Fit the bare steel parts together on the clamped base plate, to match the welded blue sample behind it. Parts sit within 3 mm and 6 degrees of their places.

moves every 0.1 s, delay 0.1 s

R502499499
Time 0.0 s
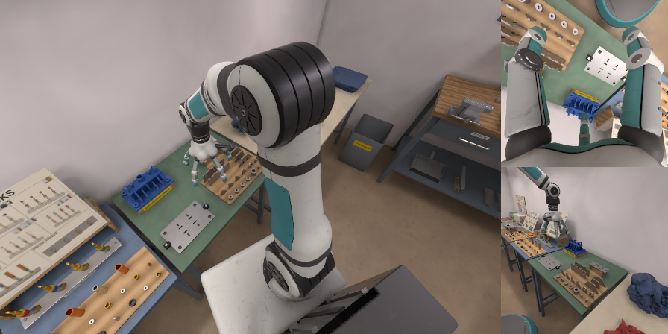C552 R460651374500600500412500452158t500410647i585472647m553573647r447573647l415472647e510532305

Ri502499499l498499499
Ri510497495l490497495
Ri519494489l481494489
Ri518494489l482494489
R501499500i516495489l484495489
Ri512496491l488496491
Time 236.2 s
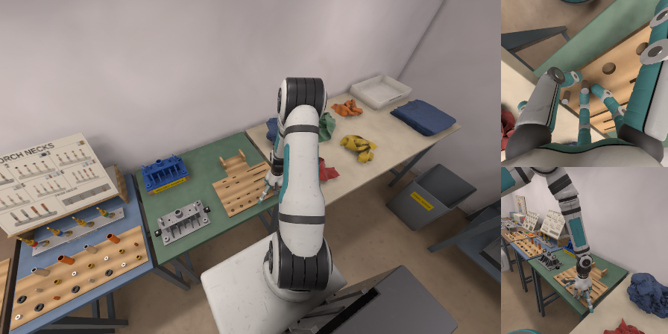C552 R532723393500600500451500587022t500481647i613463629m512516646r489515647l392465634e530567354

Rt500505500m497496500r503495500
Rt500505500m497496500r503495500
Rt500505500m497496500r503495500
Rt500501499r501499499
Rt500504497i499501501m498497498r503497497l497499497
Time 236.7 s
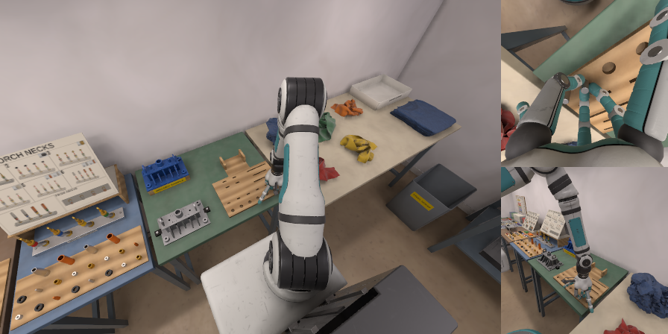C552 R532723393500600500451500587010t500487648i613463629m508511647r492510648l391464633e530567354

R500499499t500506496i495502504m497496497r503496496l500501500
R500494499t500505497i494502505m498497497r503496497l502501501
R498487498t500504498m498498498r502497498
R486482493i497501503
R472479488i497501503l498499498
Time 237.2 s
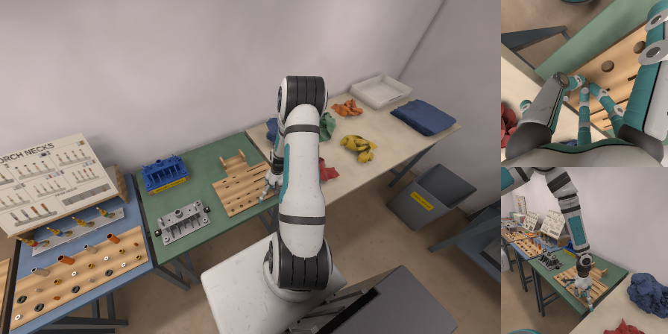C552 R531721393500600500451500587009t500488647i607465633m508511647r492510647l396466637e530565352

R461481484i496501503
R455485481i495501503
R453488480
R453488480t500505498i498501502m498497498r503497498l497499497
R453488480i498501502m498496498l497499498
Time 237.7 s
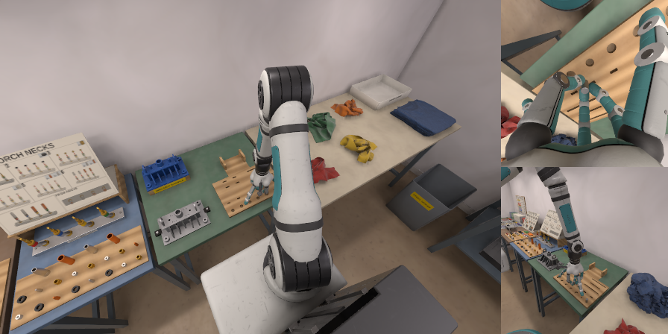C552 R511712385501600500451500587010t500488647i602467638m508511647r492510647l398467638e517556345

R453487480i497501502r503496498
R453487480t500505497l497499498
R453488481i498501501
R453488481
R453488481
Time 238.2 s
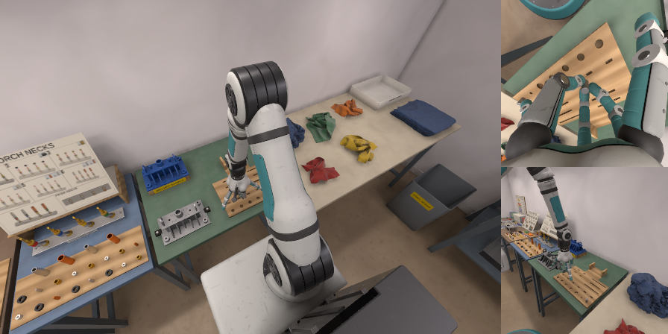C552 R485706374501600500451500587009t500488647i598468640m508511647r492510647l396466637e503551335

R453488481
R453488481
R454488481
R454488481
R453488481
